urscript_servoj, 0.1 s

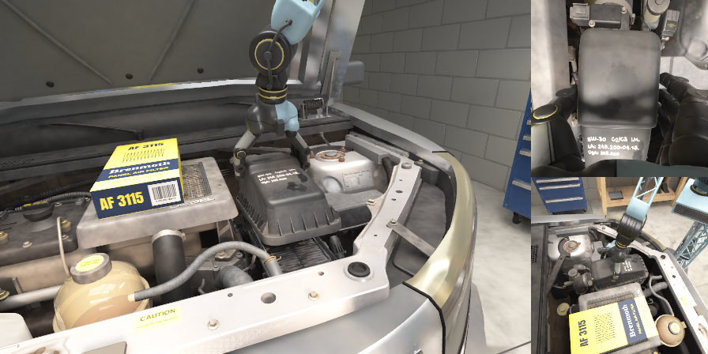R joints -63 47 15 94 142 -29 -31, 319 749 980, 20 22 -96, 71 -70 -1, 125, tips 0 -76 176, 30 72 179, 0 73 179, -30 73 179. Torso joints 619. Camera -305 395 1240, 80 47 -37, 48 -87 -8
servoj([-1.1019, 0.8250, 0.2567, 1.6413, 2.4701, -0.5088, -0.5420])
rq_move(45)
set_thumb([0.000, -0.076, 0.176])
set_index([0.030, 0.072, 0.179])
set_middle([0.000, 0.073, 0.179])
set_ring([-0.030, 0.073, 0.179])
set_torso([0.619])

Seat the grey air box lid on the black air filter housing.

servoj([-1.0694, 0.8240, 0.2990, 1.6459, 2.4853, -0.5428, -0.5657])
rq_move(70)
set_thumb([0.000, -0.054, 0.179])
set_index([0.030, 0.060, 0.180])
set_middle([0.000, 0.060, 0.180])
set_ring([-0.030, 0.060, 0.180])
